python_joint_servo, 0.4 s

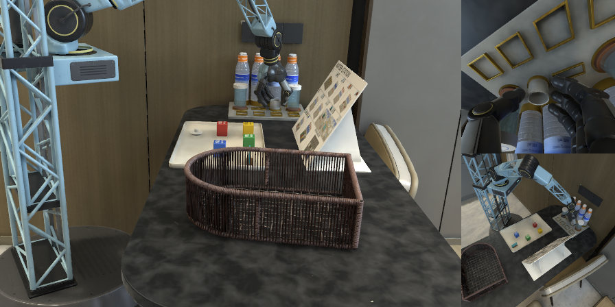R joints 28 60 35 89 -42 25 -92, 880 -14 58, 30 17 -94, -45 89 1, 49, tips 0 -37 176, 30 33 178, 0 35 179, -30 32 177. Torso joints 509. Base. Camera -353 -1631 523, 50 80 -33, 85 -53 2
arm.servo_j([0.485, 1.044, 0.615, 1.560, -0.738, 0.444, -1.609])
arm.gripper.move(0.049)
arm.move_thumb(0.000, -0.037, 0.176)
arm.move_index(0.030, 0.033, 0.178)
arm.move_middle(0.000, 0.035, 0.179)
arm.move_ring(-0.030, 0.032, 0.177)
torso.move(0.509)
base.move(0.000, 0.000, 0.000)

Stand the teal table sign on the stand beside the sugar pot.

arm.servo_j([0.519, 0.978, 0.619, 1.626, -0.718, 0.447, -1.587])
arm.gripper.move(0.026)
arm.move_thumb(0.000, -0.024, 0.176)
arm.move_index(0.030, 0.020, 0.178)
arm.move_middle(0.000, 0.023, 0.178)
arm.move_ring(-0.030, 0.019, 0.178)
